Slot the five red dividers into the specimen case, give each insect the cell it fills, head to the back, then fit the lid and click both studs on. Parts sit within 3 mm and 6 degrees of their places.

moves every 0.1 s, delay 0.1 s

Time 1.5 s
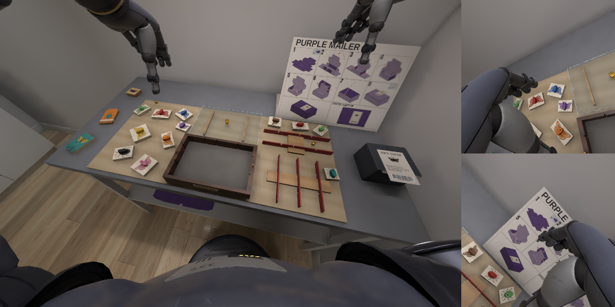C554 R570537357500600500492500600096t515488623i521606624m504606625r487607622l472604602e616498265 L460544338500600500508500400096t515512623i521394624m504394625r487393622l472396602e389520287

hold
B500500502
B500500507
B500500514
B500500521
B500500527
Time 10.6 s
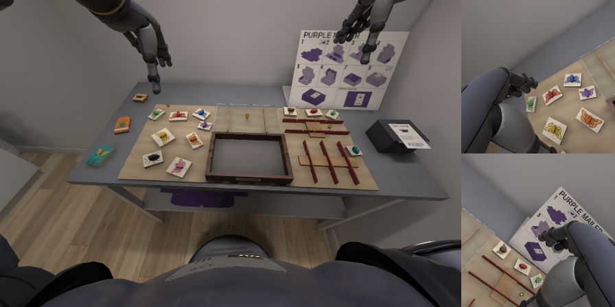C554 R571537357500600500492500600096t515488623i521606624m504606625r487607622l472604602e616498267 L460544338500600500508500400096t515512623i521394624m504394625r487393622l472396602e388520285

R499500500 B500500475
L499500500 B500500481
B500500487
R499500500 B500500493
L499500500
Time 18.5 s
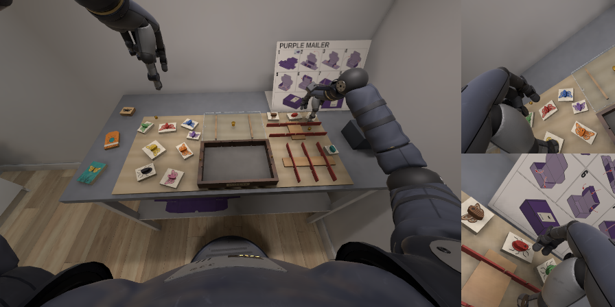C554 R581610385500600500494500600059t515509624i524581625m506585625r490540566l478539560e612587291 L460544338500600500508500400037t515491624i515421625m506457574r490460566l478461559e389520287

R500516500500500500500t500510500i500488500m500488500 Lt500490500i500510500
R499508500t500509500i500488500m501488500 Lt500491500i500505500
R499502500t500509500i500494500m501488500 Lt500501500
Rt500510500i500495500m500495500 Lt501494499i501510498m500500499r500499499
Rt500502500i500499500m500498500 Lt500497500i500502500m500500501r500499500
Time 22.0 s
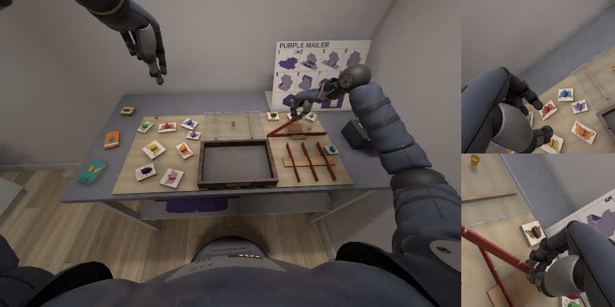C554 R564605372502600499436502577000t515540624i524553625m506554625r490541557l478540552e613587290 L460544338500600500508500400014t515474624i515434626m506456574r490460566l479461560e389520287

R460497473499459499500
R460498473499459499500
R461499473499460499500
R461500473499460499500
R461500472499459499500
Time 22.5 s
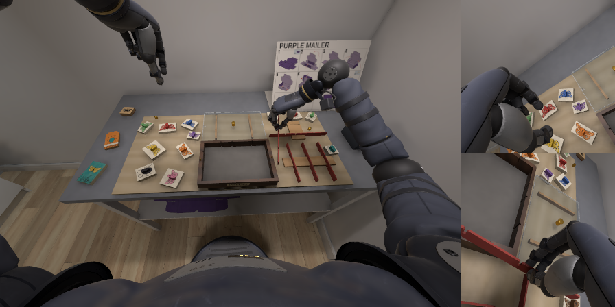C554 R543604357505600501401505511000t515540624i524553625m506554625r490543556l478541551e605587298 L460544338500600500508500400014t515474624i515434626m506456574r490460566l479461560e389520287

R461500472499459499500
R461500472499460499500e477489522
R461501472500460499500e480480523
R461502473500460499500e479476523
R461503472500460499500e475475523
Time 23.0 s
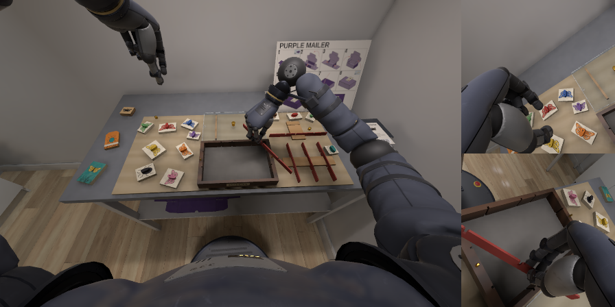C554 R522604342506600505422508438000t515540624i524553625m506554625r490543556l478541551e592583309 L460544338500600500508500400014t515474624i515434626m506456574r490460566l479461560e389520287

R462503472501460499500e471472523
R462504472501460500500e466474521
R465505475501463500500e464476518
R470506478500468500500e466478514
R477507483500476500500e473484509
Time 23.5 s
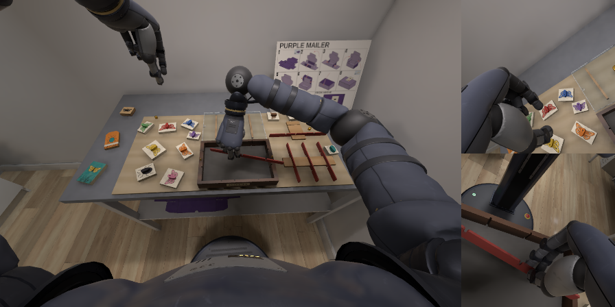C554 R502606327502599511483511402000t515540624i524553625m506554625r490543556l478541551e575569321 L460544338500600500508500400014t515474624i515434626m506456574r490460566l479461560e389520287

R485508489500484500500e482494504
R492506494500491501500
R497503497500496501500
hold
hold
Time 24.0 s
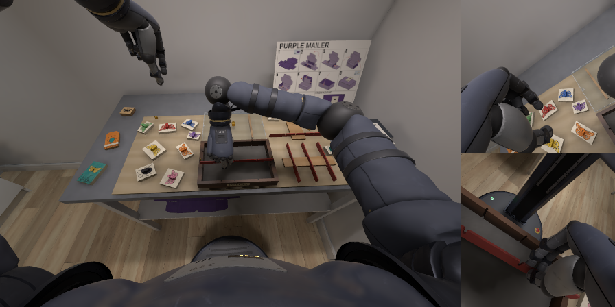C554 R496610323499599511506511401000t515540624i524553625m506554625r490543556l478541551e566565323 L460544338500600500508500400014t515474624i515434626m506456574r490460566l479461560e389520287

hold
R500499501499501500500
R500499502497502500500t503515494i497491496l500501500e499496501
R500500502496502501500e500495501
R501503501498500502500
R501505500500499503500e504498500
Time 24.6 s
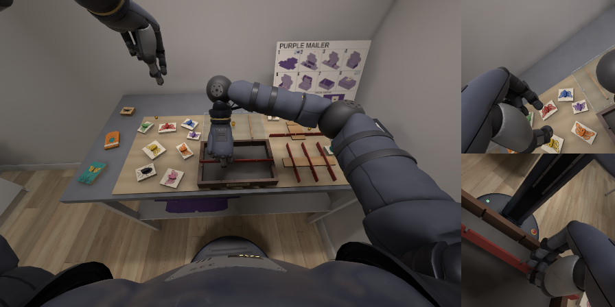C554 R496610323499600507503507400000t515540624i524553625m506554625r490543556l478542551e566564323 L460544338500600500508500400014t515474624i515434626m506456574r490460566l479461560e389520287

R501506500500499503500e507499499
R502505500500500503500
R501503499500501503500
R500501497500504502500
R500501496500506501500
